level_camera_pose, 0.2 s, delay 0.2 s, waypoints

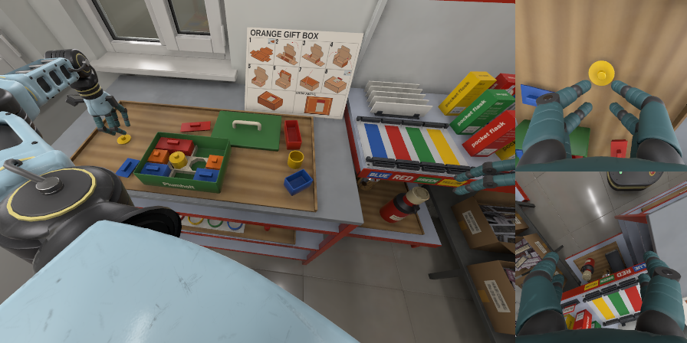R 482 344 169, 0 100 0, -84 0 54, 112, tips 19 -66 131, 19 66 131, -19 66 131, -19 -66 131. L -493 478 515, 0 100 0, -5 0 100, 26, tips 18 21 131, 19 -21 131, -19 -21 131, -19 21 131. Base. Head 33 56. Camera 553, 0 83 56, 100 0 0
R621586292500600500416500554112t500500500i500500500m500500500r500500500 L377620379500600500495500600026t500500500i500500500m500500500r500500500 B500500500 E500500

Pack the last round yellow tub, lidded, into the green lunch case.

L377629379500600500495500600027 E499500
